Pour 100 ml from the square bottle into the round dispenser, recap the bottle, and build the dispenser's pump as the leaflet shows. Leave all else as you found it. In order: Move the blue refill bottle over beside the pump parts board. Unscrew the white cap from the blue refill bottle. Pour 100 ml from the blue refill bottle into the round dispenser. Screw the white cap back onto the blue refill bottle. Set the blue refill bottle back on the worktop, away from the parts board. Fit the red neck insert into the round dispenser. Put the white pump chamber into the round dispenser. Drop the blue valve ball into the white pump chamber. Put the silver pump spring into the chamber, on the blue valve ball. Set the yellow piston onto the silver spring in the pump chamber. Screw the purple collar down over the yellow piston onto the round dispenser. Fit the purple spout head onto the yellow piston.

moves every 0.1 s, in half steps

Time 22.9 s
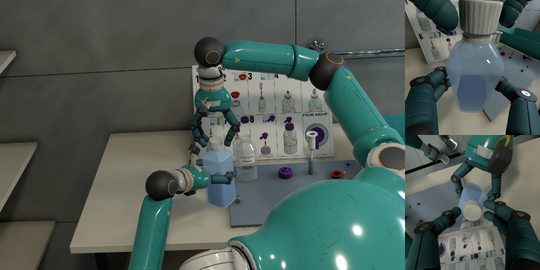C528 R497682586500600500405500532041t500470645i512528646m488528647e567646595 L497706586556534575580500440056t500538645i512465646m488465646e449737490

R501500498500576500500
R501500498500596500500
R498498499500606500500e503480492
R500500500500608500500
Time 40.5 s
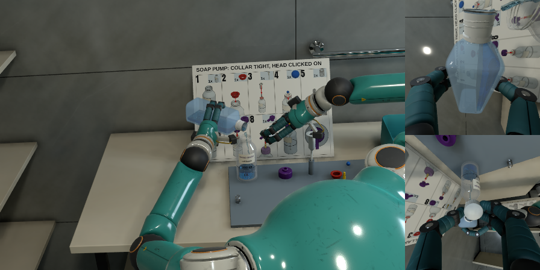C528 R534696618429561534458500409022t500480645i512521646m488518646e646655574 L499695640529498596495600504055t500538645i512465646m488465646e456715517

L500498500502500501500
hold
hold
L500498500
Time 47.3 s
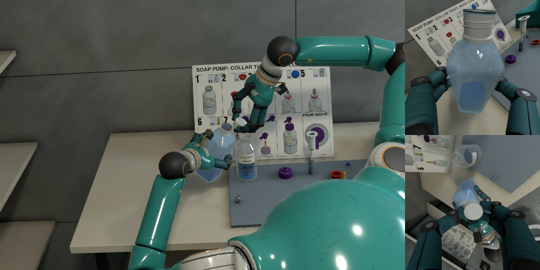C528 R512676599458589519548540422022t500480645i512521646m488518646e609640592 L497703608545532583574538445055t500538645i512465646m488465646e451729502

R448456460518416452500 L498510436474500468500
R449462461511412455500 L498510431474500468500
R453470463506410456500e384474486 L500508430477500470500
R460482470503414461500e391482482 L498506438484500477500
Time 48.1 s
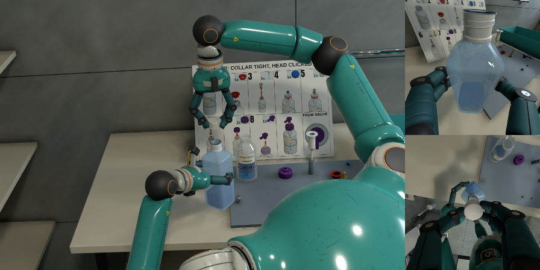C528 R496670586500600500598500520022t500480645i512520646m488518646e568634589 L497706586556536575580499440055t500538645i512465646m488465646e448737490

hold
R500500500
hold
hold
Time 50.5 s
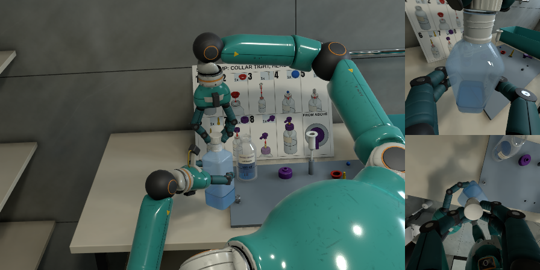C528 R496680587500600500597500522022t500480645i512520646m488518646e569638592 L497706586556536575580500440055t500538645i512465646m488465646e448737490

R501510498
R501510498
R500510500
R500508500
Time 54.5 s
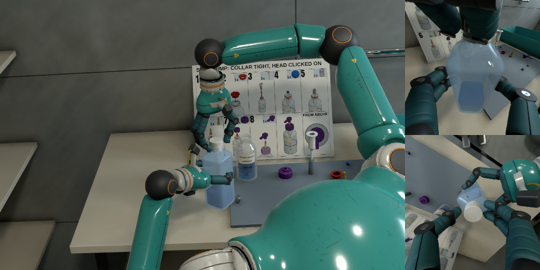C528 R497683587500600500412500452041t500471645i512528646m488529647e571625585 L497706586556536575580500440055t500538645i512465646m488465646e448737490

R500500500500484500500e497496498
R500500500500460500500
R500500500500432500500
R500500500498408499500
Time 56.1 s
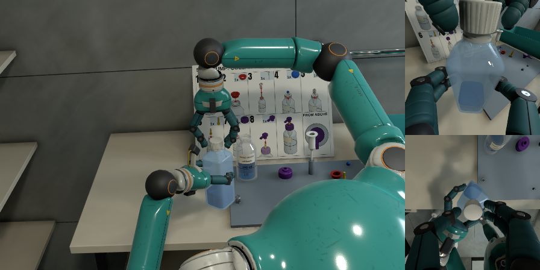C528 R497683587500600500600500499041t500471645i512528646m488529647e569639593 L497706586556536575580500440055t500538645i512465646m488465646e448737490

R501498498500392500500
R500500500500392500500
R500500500500392500500e497512505
R501500498500392500500
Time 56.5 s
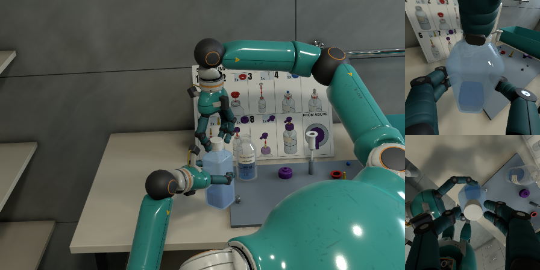C528 R497683586500600500562500579041t500471645i512528646m488529647e569642594 L497706586556536575580500440055t500538645i512465646m488465646e448737490

R501500498500390500500
R500502500501390498500
R500500500501392498500e500500500
R500500500500392500500e504490498
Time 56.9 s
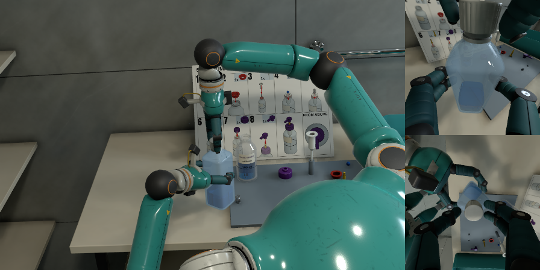C528 R497683586500600500484500599041t500471645i512528646m488529647e568645595 L497706586556536575580500440055t500538645i512465646m488465646e448737490

R500498500498392499500
R502500501498392499500e500500500
R502502501500392500500e504492498
R500498500500396500500
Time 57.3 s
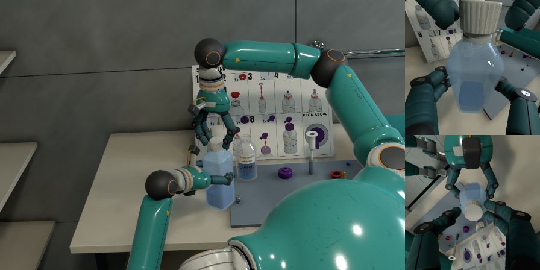C528 R497683586500600500417500556041t500471645i512528646m488529647e569644595 L497707586556536575580500440055t500538645i512465646m488465646e448737490

R500500500500428500500
R500502500500470500500
hold
R500498500
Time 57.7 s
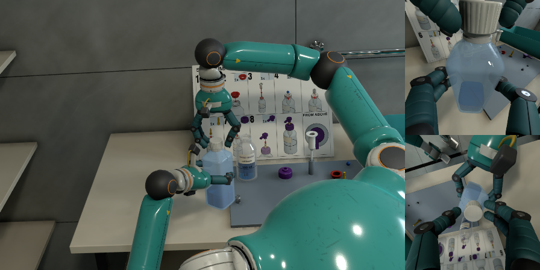C528 R497683586500600500403500526041t500471645i512528646m488529647e568645595 L497706586556536575580500440055t500538645i512465646m488465646e448737490

R500498500500500500500
hold
Rt500504500i500496500m500495500
hold
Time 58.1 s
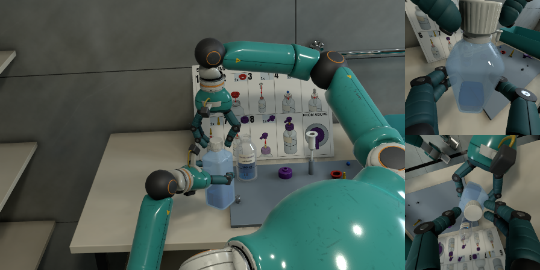C528 R497683587500600500403500526040t500471645i512528646m488528647e568645595 L497706586556536575580500440055t500538645i512465646m488465646e448737490

Rt500504500i500496500m500495500
Rt500504500i500496500m500495500
Rt500504500i500496500m500495500
Rt500504500i500496500m500495500
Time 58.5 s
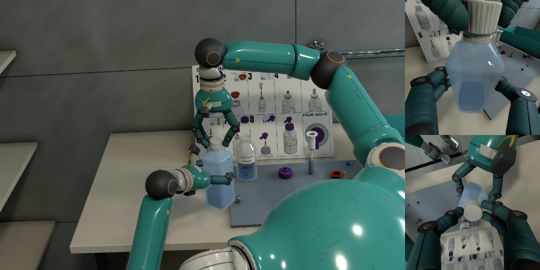C528 R497683587500600500403500526029t500476645i512523646m488522647e568645595 L497706586556536575580500440055t500538645i512465646m488465646e448737490

Rt500499500i500496500m500501500
Rt500499500i500496501m500501500
Rt500505498i500498499m500495498
Rt500518494i500489496m500485496
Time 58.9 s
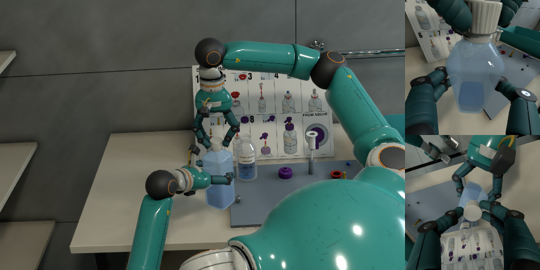C528 R497683587500600500403500526028t500476645i512520647m488522647e568645595 L497706586556536575580500440055t500538645i512465646m488465646e448737490

Rt500524490i500484493m500481493
Rt500522491m500482494
hold
hold
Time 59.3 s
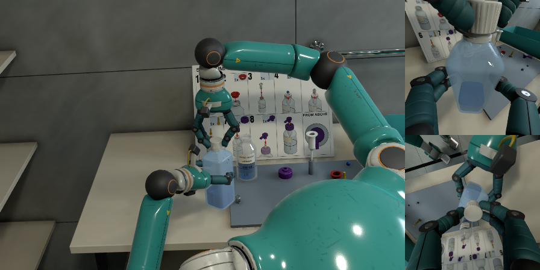C528 R497683586500600500403500526024t500479645i512519646m488521646e568645595 L497706586556536575580500440055t500538645i512465646m488465646e448737490

Ri500485495
hold
R500500500500518500500
R500500500500542500500
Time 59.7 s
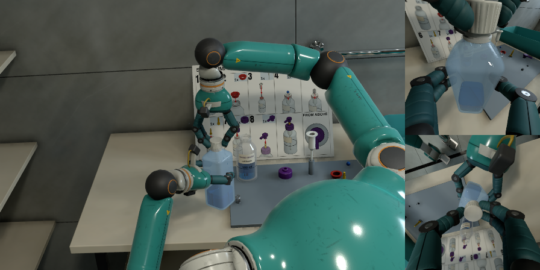C528 R497683587500600500405500531024t500479645i512519646m488521646e568645595 L497706586556536575580500440055t500538645i512465646m488465646e448737490

R500500500500572500500
R500500500500594500500e504482493
R499500497500606500500
R499500497500608500500
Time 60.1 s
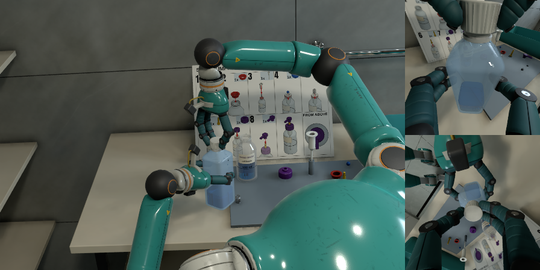C528 R497683586500600500443500582024t500479645i512519646m488521646e569642594 L497706586556536575580500440055t500538645i512465646m488465646e448737490

R500502500500608500500
R500500500500608500500e506480492
R500500500500610500500
R500500500502610501500t500523490i500482494m500479492
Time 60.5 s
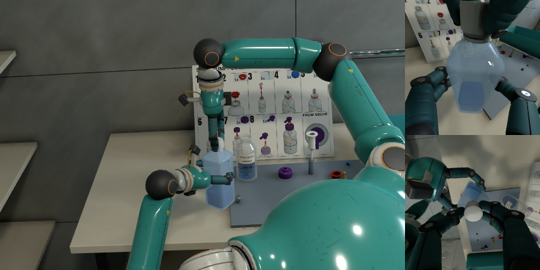C528 R497683586500600500511500599024t500479645i512519646m488521646e569638592 L497706586556536575580500440055t500538645i512465646m488465646e448737490

R501502498502608501500t500524490 L498500499498500499500
R501502498500608500500e504480491
R500500500500608500500t500526488i500480492m500477491
R500500500500608500500t500529486i500478491m500475490 L499498502
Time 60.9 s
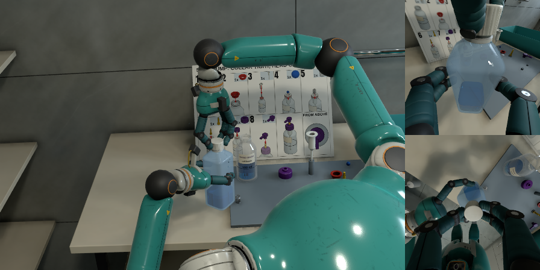C528 R497683587500600500586500551023t500479645i512519646m488520646e570635591 L497706586556536575580500440055t500538645i512466646m488465646e448736490

R500502500500608500500e505482489
R501500498502608501500
R501500498502610501500m500475489
R501500498500610500500
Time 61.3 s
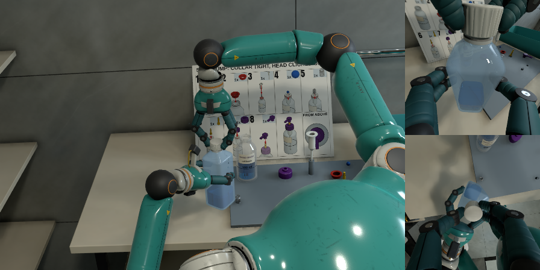C528 R497683587500600500596500472023t500479645i512519646m488520646e571631588 L497706586556536575580500440055t500538645i512466646m488465646e448737490

R502502501500608500500e502478487
R500502500500608500500
R501500498502608501500
R501500498502608501500t500526488i500481493m500477491e503492495
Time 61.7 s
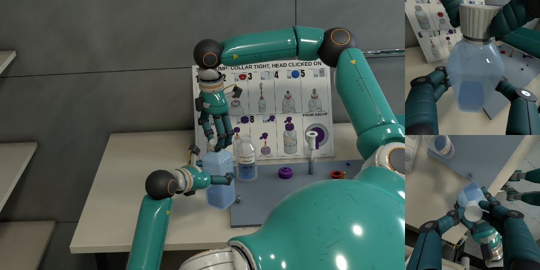C528 R497683587500600500545500411023t500479645i512519646m488520646e571627586 L497706586556536575580500440055t500538645i512466646m488465646e448737490

R503500499500608500500t500522490i500485494m500480492
R502502501500606500500t500520492i500486495m500482494e502502501
R500500500500586500500
R500500500500556500500m500482493
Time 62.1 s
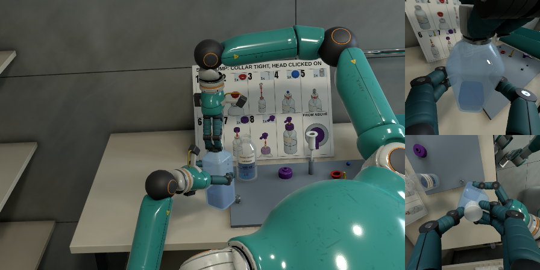C528 R497683587500600500472500404024t500479645i512519646m488520646e571626585 L497707586556536575580499440055t500538645i512465646m488465646e448737490

R501500498502540501500t500524490i500483494m500479492
R501502498502538501500t500527487i500481492m500477490e501502503
R500502500500530500500t500529485i500479491m500474489
R500500500500496500500
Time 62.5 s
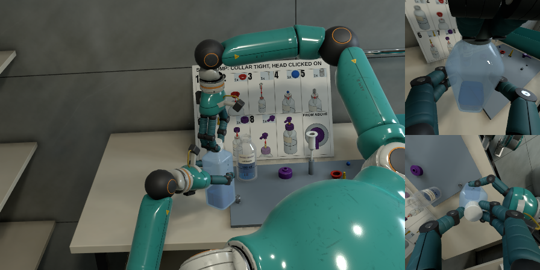C528 R497683587500600500448500415023t500479645i512519646m488520646e571626585 L497706586557536574580500440055t500538645i512465646m488465646e448736490

hold
Rt500529486
hold
hold
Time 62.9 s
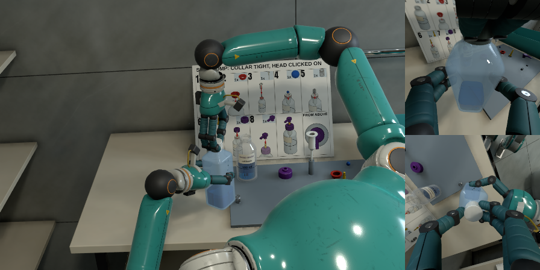C528 R497683587500600500454500411023t500480644i512519646m488520646e571626586 L497706586556536575580500440055t500538645i512465646m488465646e448736490

hold
R500500500500506500500
R500500500500522500500
R500500500500538500500e500502500
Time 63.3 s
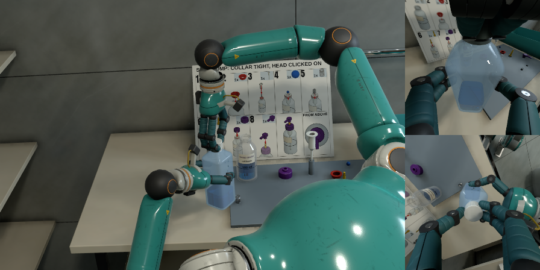C528 R497683587500600500448500415023t500480644i512519646m488520646e571626586 L497706586556536574580500440055t500538645i512465646m488465646e448736490

R500500500500530500500
hold
L500498500
hold
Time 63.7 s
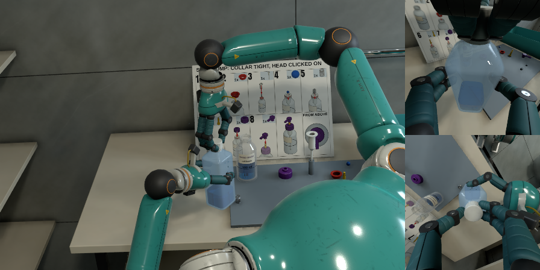C528 R497683587500600500438500422023t500480644i512519646m488520646e571627586 L497706586557536574579499439055t500538645i512465646m488465646e448736490

hold
hold
hold
hold
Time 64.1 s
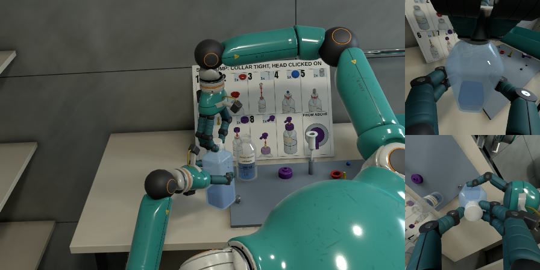C528 R497683587500600500438500422023t500480644i512519646m488520646e571627586 L497706586557536574579499439055t500538645i512465646m488465646e448736490

L500500500500496500500
hold
hold
hold
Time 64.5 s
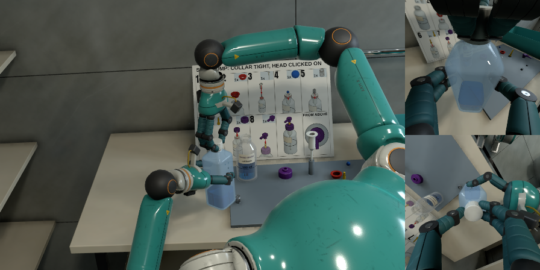C528 R497683587500600500438500422023t500480644i512519646m488520646e571627586 L497706586556536574580500440055t500538645i512465646m488465646e448737490

hold
hold
hold
hold
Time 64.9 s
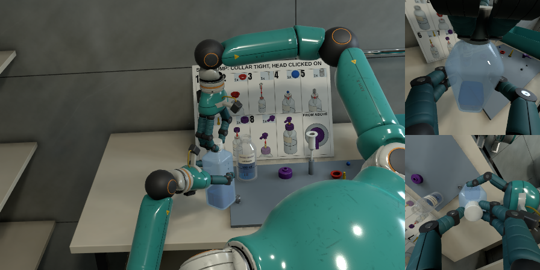C528 R497683587500600500438500422023t500480644i512519646m488520646e571627586 L497706586556536574580499440055t500538645i512465646m488465646e448737490

hold
E493502
E470509
E439519
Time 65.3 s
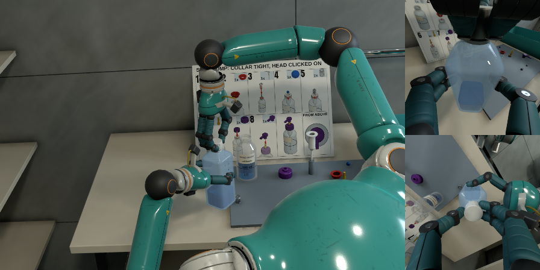C528 R497683587500600500438500422023t500480644i512519646m488520646e571627586 L497706586556536574580499440055t500538645i512465646m488465646e448737490

E412527
E403530
E415526
E445516
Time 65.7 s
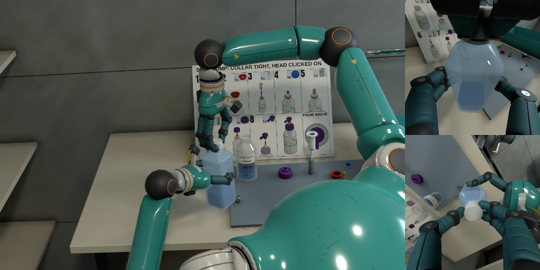C528 R497683587500600500438500422023t500480644i512519646m488520646e571627586 L497706586556536574580499440055t500538645i512465646m488465646e448737490

hold
hold
hold
hold
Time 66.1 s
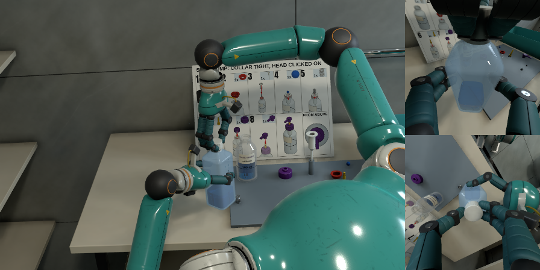C528 R497683587500600500438500422023t500480644i512519646m488520646e571627586 L497706586556536574580499440055t500538645i512465646m488465646e448737490

hold
hold
Rt500522491i500484495m500480492
Rt500508498i500495499m500493498
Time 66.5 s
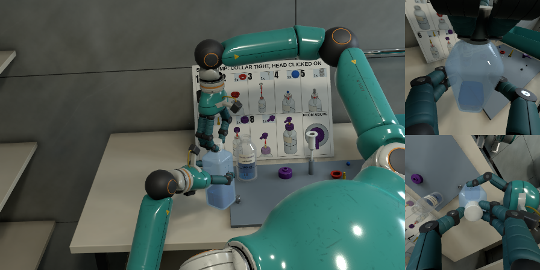C528 R497683587500600500438500422023t500479645i512519646m488520646e571627586 L497706586556536574580499440055t500538645i512465646m488465646e448737490

Rt500499500i500501500m500501500
Rt500498500i500502500m500502500
Rt500497500i500503500m500503500 L500498500
Rt500497500i500504500m500503500
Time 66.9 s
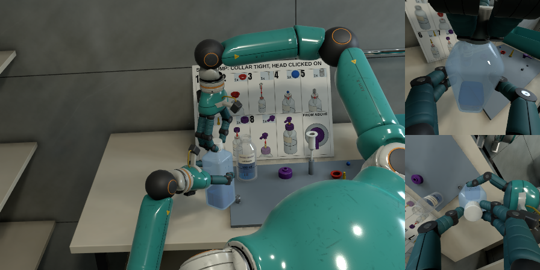C528 R497683587500600500437500422029t500476645i512521646m488523647e571627586 L497706586556536575580499440055t500538645i512465646m488465646e448737490

Rt500492500i500509500m500507500 L500498500500500500500
hold
Rt500496500
hold
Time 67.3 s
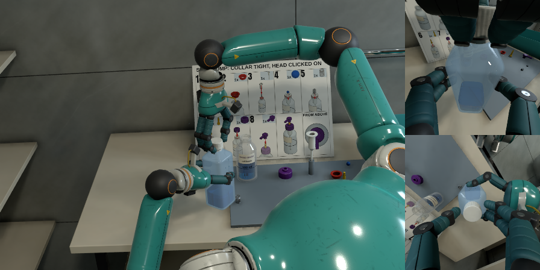C528 R497683587500600500437500422043t500469645i512529646m488529647e571627586 L497706586556536575580499440055t500538645i512465646m488465646e448737490

hold
hold
R500496500
R500480500
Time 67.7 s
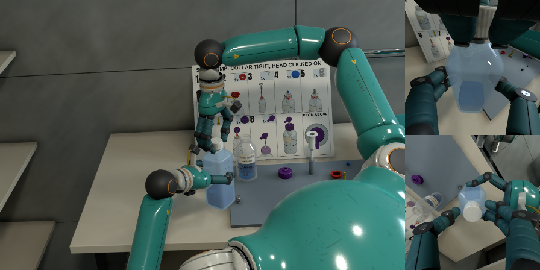C528 R497683587500600500437500422044t500469645i512530646m488530647e571626586 L497706586556536575580499440055t500538645i512465646m488465646e448737490

R504464500502500500500
R520464504506502501500
R539476511510504501500e540498507 L496500498
R565500520514506503500e566512522 L478500496
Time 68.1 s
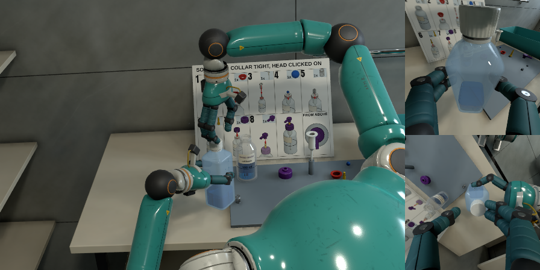C528 R501676588499600505436503423044t500469645i512530646m488530647e576625585 L497706586556536575580499440055t500538645i512465646m488465646e448737490

R584526527516508503500e586520523 L454502494
R590538530516506501500e590532524 L427502490500502502500
R588542528514506501500e589538520 L407500486500504502500
R586544527514506501500e590532510 L397498485500504500500
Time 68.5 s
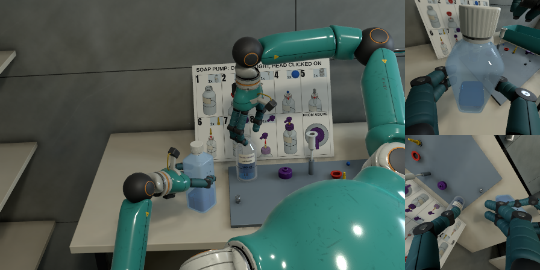C528 R520683594498599516432511428044t500469645i512530646m488530647e595631590 L482707584557536574579500439055t500538645i512465646m488465646e442735485

R588546528512506501500e590532502 L395498485500504500500
R588546528512504503500e591534494 L395496485500504502500
R586546527512504503500 L395498485500504502500
R586546527510506501500 L395500485500504502500
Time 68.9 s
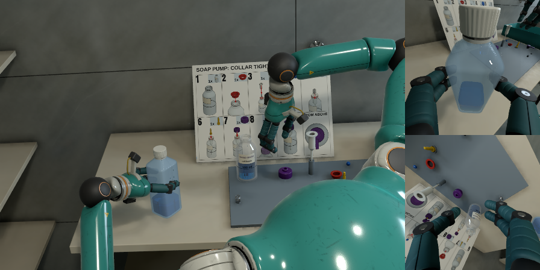C528 R539694601497597526429516431044t500469645i512530646m488530647e616639589 L459706581559536572577500437056t500538645i512465646m488465646e434730479

R586548527510506501500 L395504485500504502500
R586546527510504501500 L403510486500504502500
R586546527510504501500 L415518489e488482501
R586546527510504503500 L444526493500502502500
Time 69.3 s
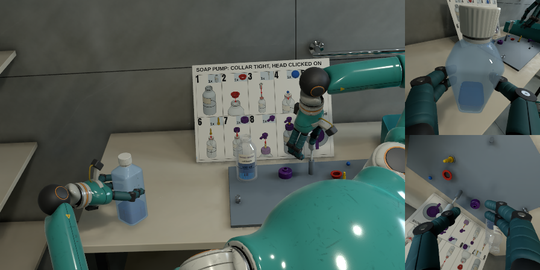C528 R559704607497594533426520436044t500469645i512530646m488530647e635649583 L437709578560537571576501435056t500538645i512465646m488465646e429724478

R586546529508504503500 L474534496
R582542527506502501500 L490532497
R572538524506502501500 L498526500500500500500
R555528519506502501500e544532456 L500514500
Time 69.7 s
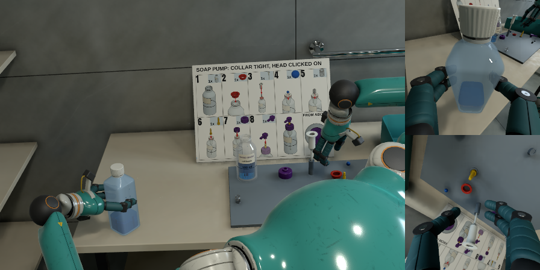C528 R577714613496592538425522438044t500469645i512530646m488530647e650658570 L433715577561537570575502434056t500538645i512465646m488465646e430726477

R539518513 L500504500
R520508506
hold
hold
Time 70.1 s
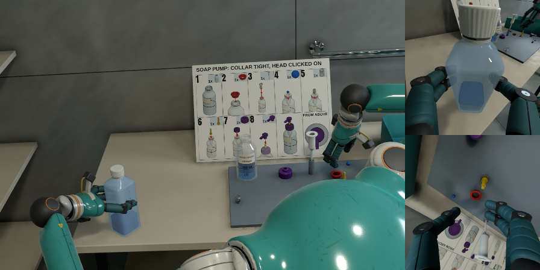C528 R582716615496592539424523439044t500469645i512530646m488530647e654662566 L433716577561537570575502434056t500538645i512465646m488465646e430726477

hold
hold
hold
hold
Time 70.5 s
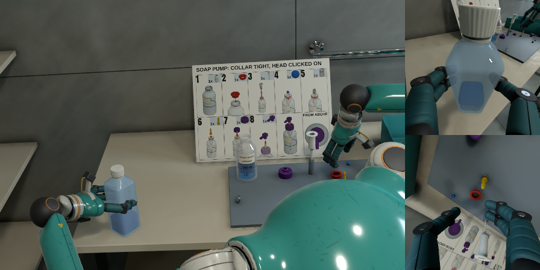C528 R582716615497592539424523439044t500469645i512530646m488530647e654661566 L433716577561537570575502434056t500538645i512465646m488465646e430726477

R500502502 Lt500463487i500531490m500530491
R499512506492500499500 L502502500t500481496i500515497m500515497
R499522512480500498500 Lt500501500i500500501m500500501
R499528516470500497500 L500502502t500501500i500499500m500499500
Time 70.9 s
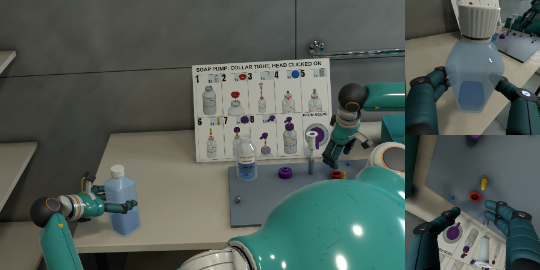C528 R582719616497594533424519438044t500469645i512530646m488530647e652660568 L434716577561537570575502434058t500539645i512464647m488464647e430726476

R499530516464500497500 Lt500502500i500498500m500498500
R499532514464500497500 Lt500502500i500497500m500497500
R499530512466500497500 L498500498t500507500i500491499m500492499
R499530508474500496500 L489492485t500516500i500483499m500484499
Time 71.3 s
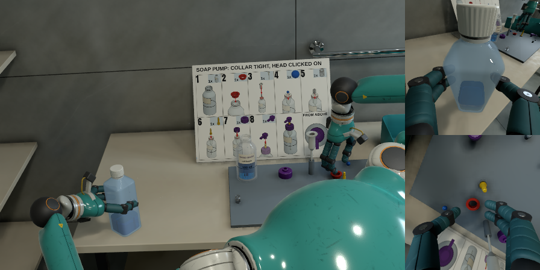C528 R582725618499599510425506435044t500469645i512530646m488530647e645657576 L433716577561537570575502434064t500542645i512461647m488460647e430726477

R500530504486500497500 L476484472t500512501i500487500m500487500
R500532502494500499500 L465478461t500507500i500493500m500492500
R500530500 L462476457t500501500
R500520500 L460476454
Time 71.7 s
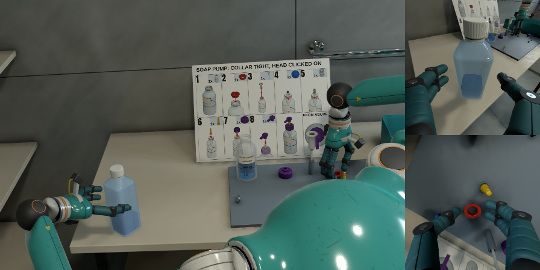C528 R582733619500600500425500434044t500469645i512530646m488530647e642656579 L427712569561537570575502434090t500555645i512447647m488447646e427723472

L462478457
R500500500 L467480463
L476484472
L487492485
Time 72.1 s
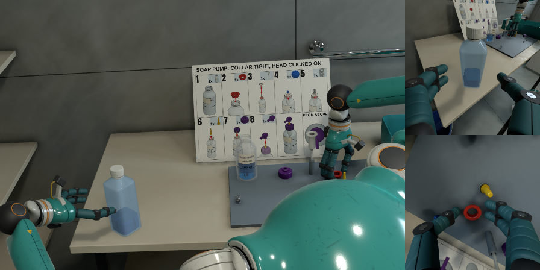C528 R582733619500600500425500434044t500469645i512530646m488530646e642656579 L420707561561537570575502434090t500554645i512447647m488447646e424720467

hold
hold
hold
R498502504
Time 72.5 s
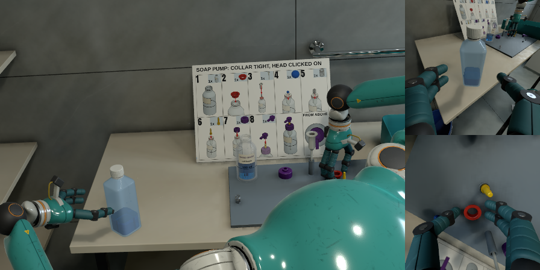C528 R582733619500600500425500434044t500469645i512530646m488530647e642656579 L419707560561537570575502434090t500554645i512447647m488447646e423720467

R495502508
L500500500
hold
hold
